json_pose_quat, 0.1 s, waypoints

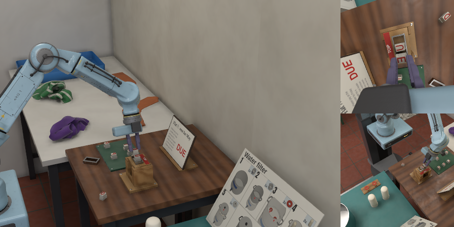R 606 -20 133, 0 -37 -93, -100 2 -1, 18. Base. Camera 96 -1497 991, 36 83 -42, 91 -41 -1
{"arm": {"position": [0.606, -0.020, 0.133], "rotation": [0.134, 0.686, -0.702, 0.136], "gripper": 0.018}, "base": [0.000, 0.000, 0.000]}

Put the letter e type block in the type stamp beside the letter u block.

{"arm": {"position": [0.605, -0.021, 0.130], "rotation": [0.135, 0.687, -0.701, 0.133], "gripper": 0.011}}
